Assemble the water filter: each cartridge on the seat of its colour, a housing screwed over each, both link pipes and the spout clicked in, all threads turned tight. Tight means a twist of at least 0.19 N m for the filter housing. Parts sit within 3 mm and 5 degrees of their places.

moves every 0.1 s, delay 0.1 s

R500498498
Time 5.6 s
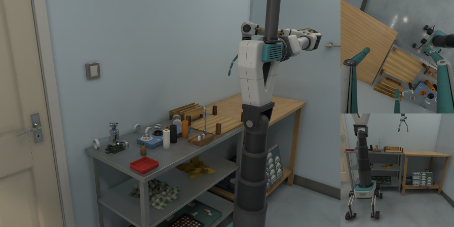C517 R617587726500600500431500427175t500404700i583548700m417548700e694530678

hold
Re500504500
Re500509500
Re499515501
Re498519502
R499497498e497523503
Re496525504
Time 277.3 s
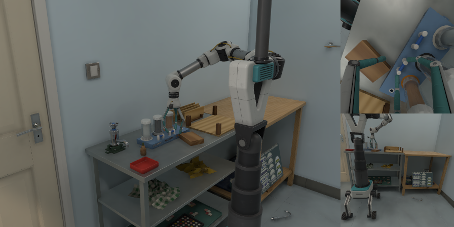C517 R503656663500600500426500567069t500455699i533520700m466519700e579544688

R518480487506505503500t500493500i509505500m491505500
R534485475512509506500t500488500i514507500m487508500
R548492465518513510500t500484500i517509500m484510500
R558499458522516513500t500484500i516509500m485509500e497478494
R560504456523518516500t500491500e487503495
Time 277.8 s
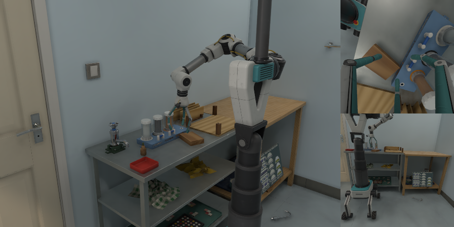C517 R517651654491598519436480574108t500436700i551530700m449530700e582532687

R558509457522518518500t500498500e473524493
R554512461520516518500
R540513469514512515500
R526513478509508511500
R514510488
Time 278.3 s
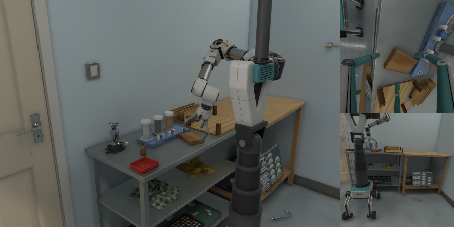C517 R536655642477586545459449576118t500434700i556533700m444532700e568544682

hold
hold
hold
R500499498501500500500
hold
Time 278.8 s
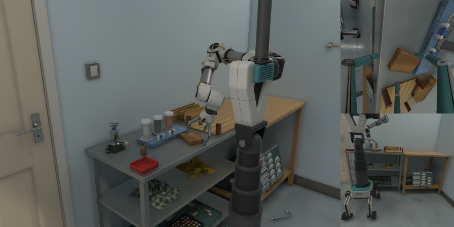C517 R538657641476585547461447576118t500434700i556533700m444532700e566547681

hold
hold
R500499499t500523500i502501500m498501500
Rt500524501
Rt500527499
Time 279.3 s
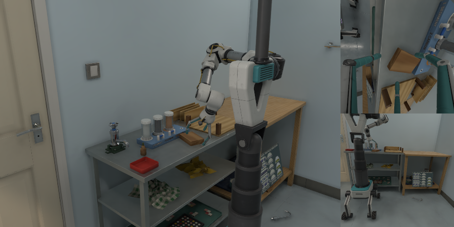C517 R538657641476585547461447575107t500453700i558534700m443533700e565547680

Rt500527496
Rt500526495
Rt500526493
Rt500525491
Rt500524490
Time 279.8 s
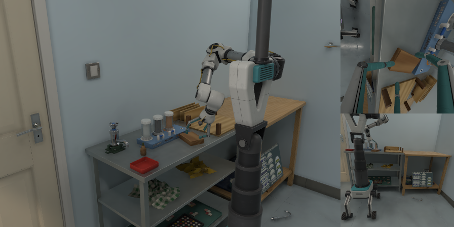C517 R538657641476585547461447575081t500493692i558534700m443533700e565547680

Rt500523489
Rt500522487
Rt500521486
Rt500518487
Rt500516490
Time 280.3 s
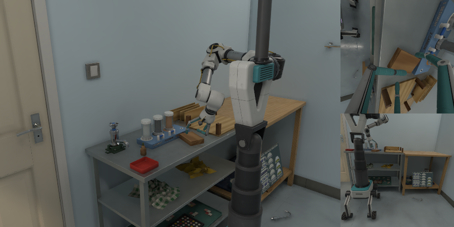C517 R538657641476585547461447575096t500529671i558534700m443533700e565547680

Rt500514491
R500502499t500504497
R500507499t500504497
R500515499t500504497
R500522498t500504498
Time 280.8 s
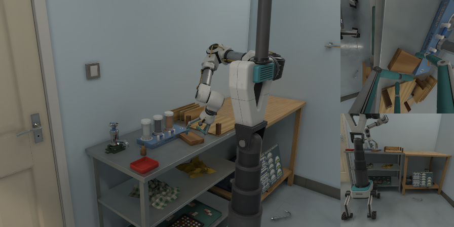C517 R538659641476585547461447575104t500542663i558534700m443533700e565549680

R501527498t500504498
R501528498500499500500t500504497
R501525499
R501519499t500504497
R500512499t500504497
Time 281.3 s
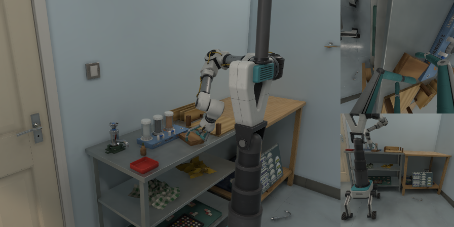C517 R538670641475585547461447575108t500548658i558534700m443533700e563557679

Rt500504497
R500502498t500504497
Rt500502498
hold
hold
Ri493496501m507496501
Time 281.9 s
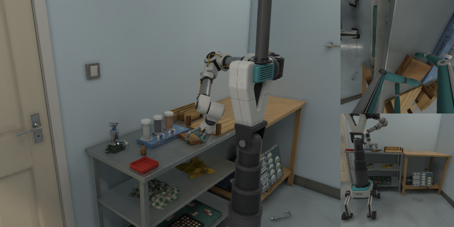C517 R538672641475585547461447575112t500553654i558534700m443533700e563559679

hold
Ri493496501m507496501
Ri494496500m505497500
hold
Ri496497500m504498500
Ri494497500m505497500
Ri493497500m506497500
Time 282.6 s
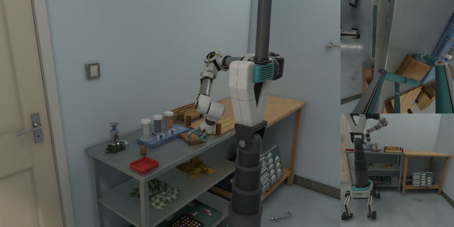C517 R538672641475585547461447575099t500553654i550528701m450528701e563559679

Ri492498500m507497500
Rm508498500
Ri492499500m508499500
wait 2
R499497495500501500500
R497495491500503500500
R493493485500507500500
R489491480500511500500
R484488477500514500500
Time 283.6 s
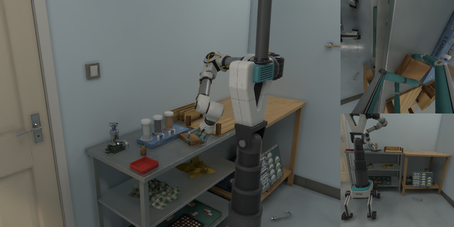C517 R537670638478585548464447577098t500553654i549528701m450528701e560560677

R480487475500517500500
R477487475500519500500
R475487476500521500500
R473486478501522500500
R472485480501523500500
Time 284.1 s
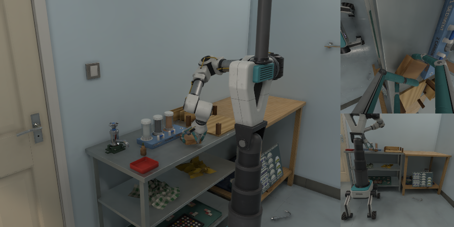C517 R529666629491585552485448584098t500553654i549528701m450528701e551565668

R471484482500524500500e480496478
R471484485500526500500e480488478
R470483488500528500500e479479477
R470481491500530500500e483481481
R472477497500533501500e487480485
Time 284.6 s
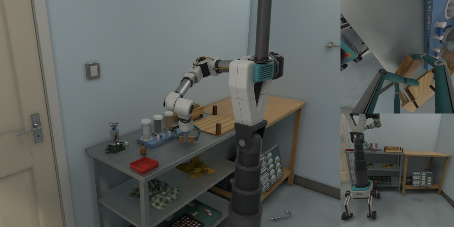C517 R518660623511585552516447583098t500553654i549528701m450528701e542561659

R477474502500535501500e493480492
R487473507501532500500e500483501
R498473510500527500500e508487511
R508476512496518503500e519488524
R514479513491511508500
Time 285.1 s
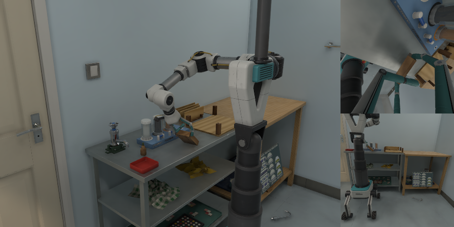C517 R513650624532585542551448568098t500553654i549527701m450528701e543554660

R518481517485505513500
R521482521481502516500
R523483524479501517500e581499563
R523485524480500517500e587507557
R521489521482500515500
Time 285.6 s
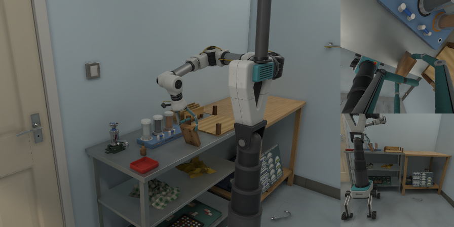C517 R520643631516597518563476574098t500553654i549527701m450528701e570551684

R517493517486500513500
R512496511490500509500
R507498507493500506500
hold
R501500500
